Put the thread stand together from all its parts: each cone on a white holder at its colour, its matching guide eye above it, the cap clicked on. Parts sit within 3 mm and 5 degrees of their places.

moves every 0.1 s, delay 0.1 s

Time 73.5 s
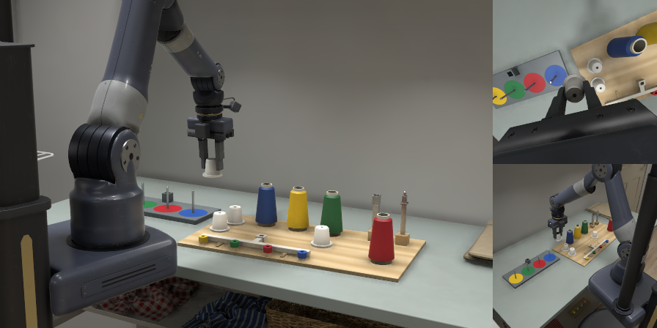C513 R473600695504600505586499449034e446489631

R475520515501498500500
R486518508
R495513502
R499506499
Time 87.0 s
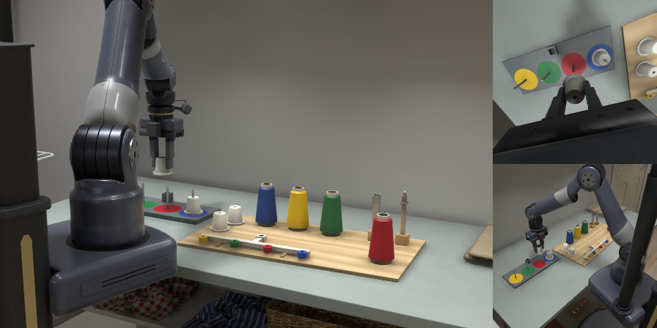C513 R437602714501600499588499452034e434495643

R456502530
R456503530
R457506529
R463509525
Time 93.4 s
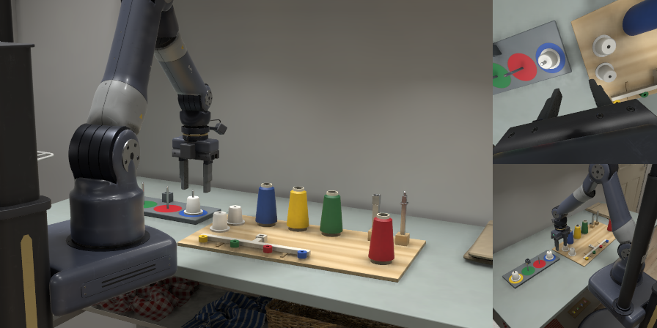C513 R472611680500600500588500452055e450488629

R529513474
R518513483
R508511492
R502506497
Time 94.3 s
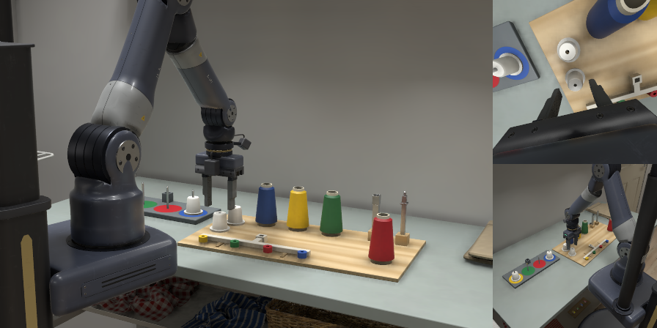C513 R483618670500600500588500452055e456490629

R501511498
R500516499
R500518499
R500516499
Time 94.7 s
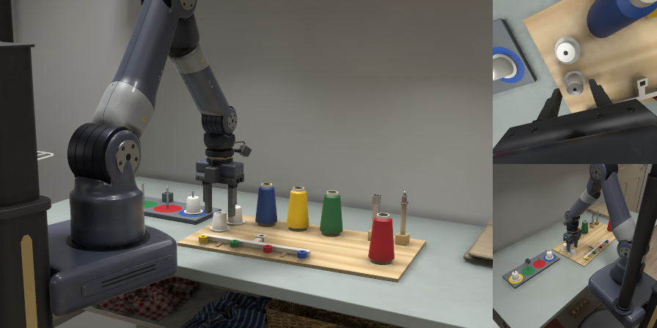C513 R484624670500600500588500452055e459494633

R500511499
R500505499
R500501499
hold
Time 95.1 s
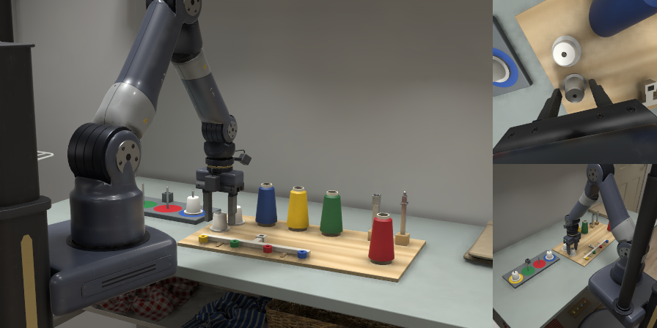C513 R484627670500600500588500452055e460495635

hold
R500499499500500500475
hold
hold
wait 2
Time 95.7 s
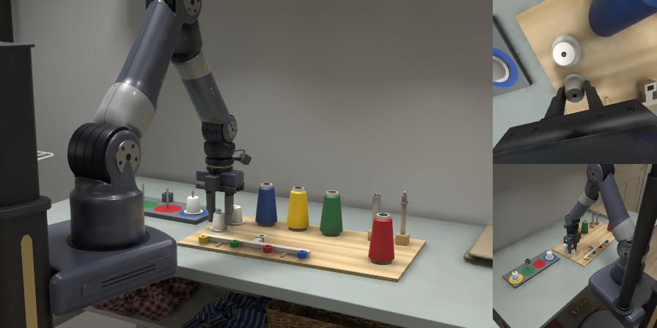C513 R484627670500600499588500452035e460495635

hold
R500500500500500500494
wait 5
R499491500
R497480502
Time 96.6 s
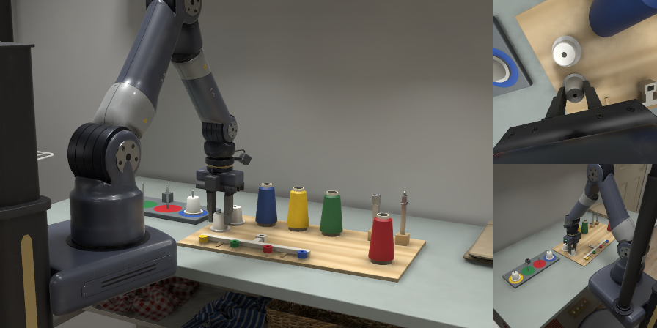C513 R484626670500600499588500452035e460495634

R489471510
R480467519
R471470528
R466478533
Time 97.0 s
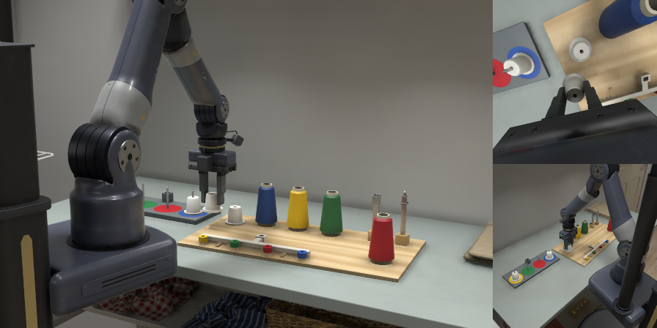C513 R473612680501600499588499452035e451489630

R464486536
R462489537
R462491536
R462492537
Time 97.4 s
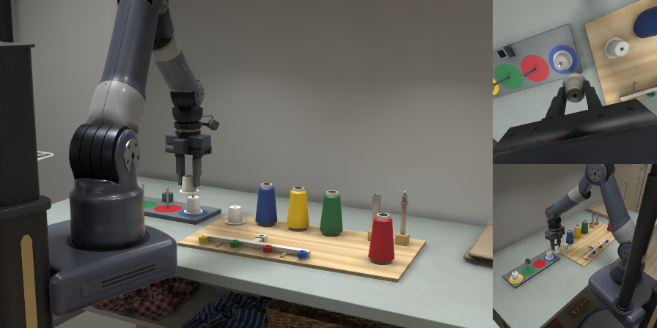C513 R459608695501600499588499452035e443491636

R463492536
R463492536
R463494537
R463496536
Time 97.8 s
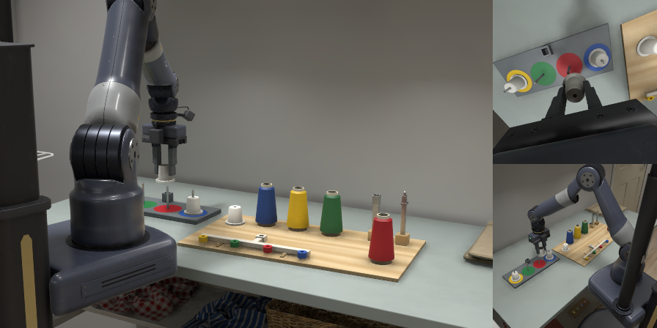C513 R440605713500600499588499452035e435496644

R467500531501500500500
R473504526
R484507516
R492508507
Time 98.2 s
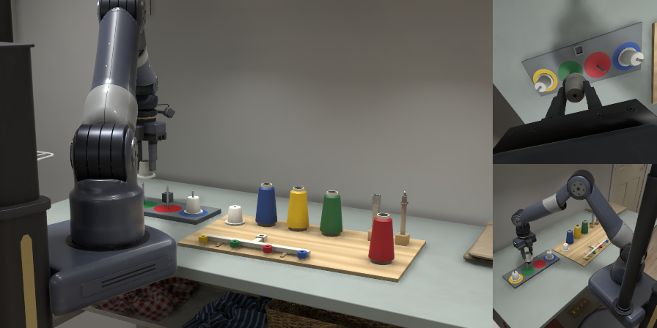C513 R430607723501600499588499452035e430502651

R498505502
hold
hold
hold
R499501498
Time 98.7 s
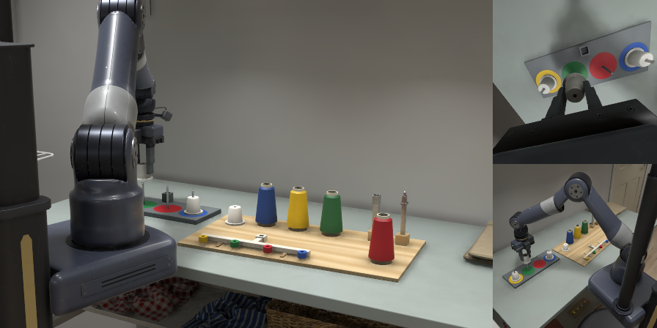C513 R430608723500600500588500452035e429503652

R499503498
R500504498
R500504498
R500504498
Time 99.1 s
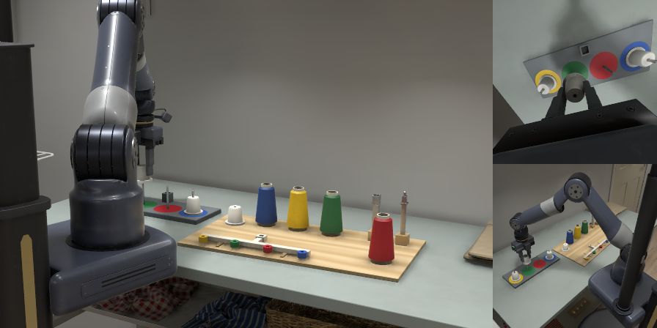C513 R429610723500600500588500452035e429503653

R500505499
R500508499
R500511499
R501516499
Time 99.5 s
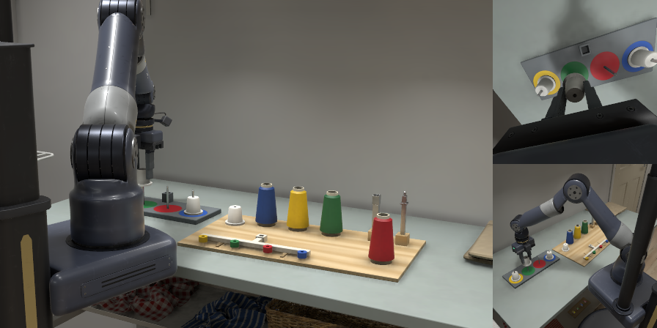C513 R429614723500600500588500452035e429505654

R501519499
R501520500
R501519500
R501515499
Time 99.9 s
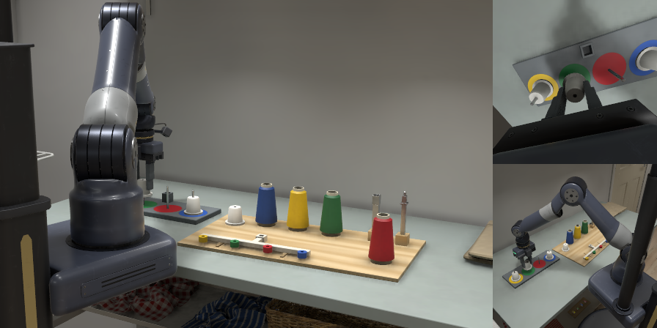C513 R429622723500600500588500452035e429509658

R501511499
R501507499
R501503499
R501501499
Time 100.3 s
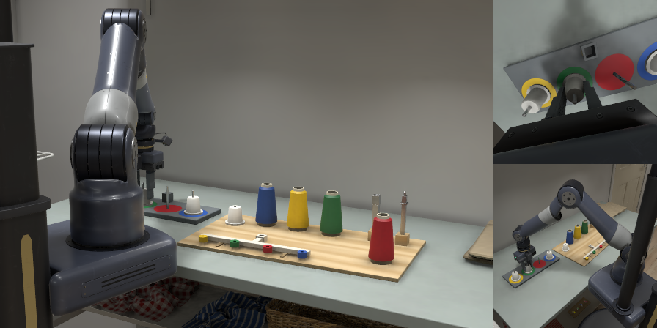C513 R429626723500600500588500452034e429511659

hold
hold
R500499499
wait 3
R501499499500500500521
hold
hold
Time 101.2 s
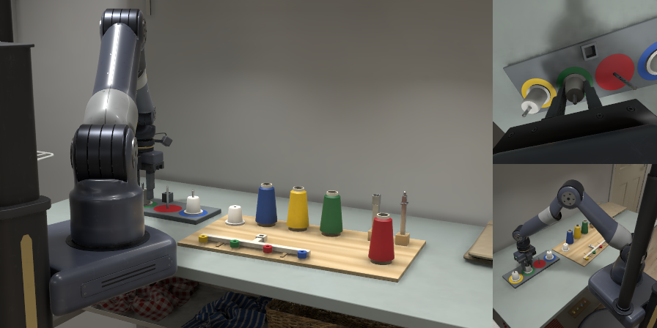C513 R430626723500600500588500452043e429511659

hold
hold
hold
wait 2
R500492499
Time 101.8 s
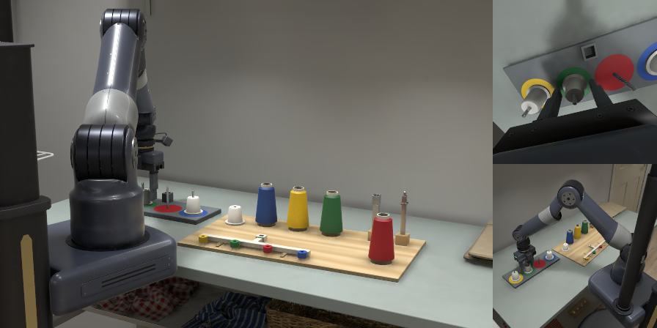C513 R430626723500600500588499452055e429511659

R501483499
R504471497501501500500
R509464493500503500500
R521466486500506500500
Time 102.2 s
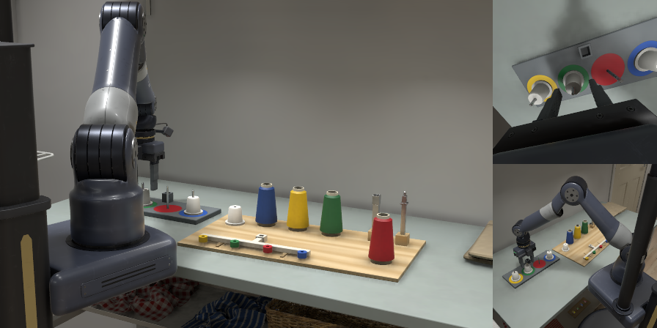C513 R431615722500600500587500450055e430505654

R533475479500509500500
R540486474500511500500
R542492473500512500500
R542497473500512500500
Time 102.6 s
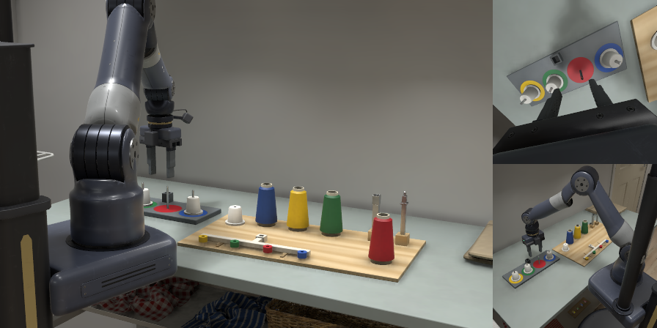C513 R450607710500600500576500435055e438497645

R543500472500512500500
R544501472500512500500
R543502472500512500500
R544502472500512500500
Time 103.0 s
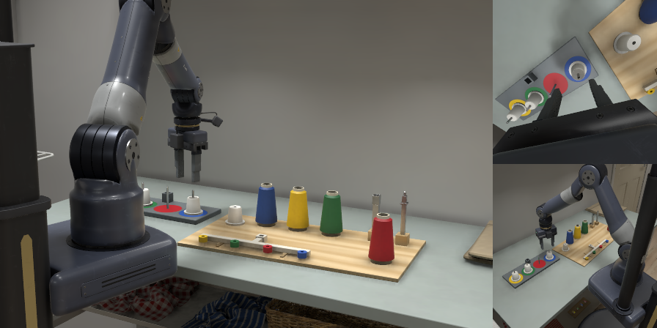C513 R469608698500600501563501422055e447494639

R543503472499512500500
R542506473499512499500
R541509474500511499500
R534513478500509500500
